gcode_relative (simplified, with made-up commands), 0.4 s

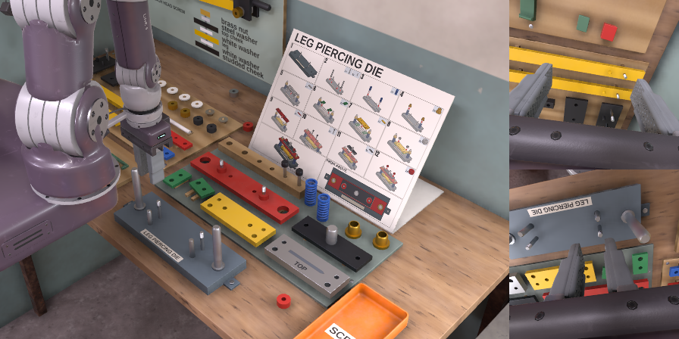R 274 -67 146, 0 0 -100, 1 100 0, 26. L 398 503 163, 0 0 -100, 0 100 0, 94. Base. Camera -303 -929 934, 56 56 -61, 71 -71 0

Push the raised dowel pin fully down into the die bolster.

T1 G91 G1 X-8.0 Y-84.9 Z-37.0
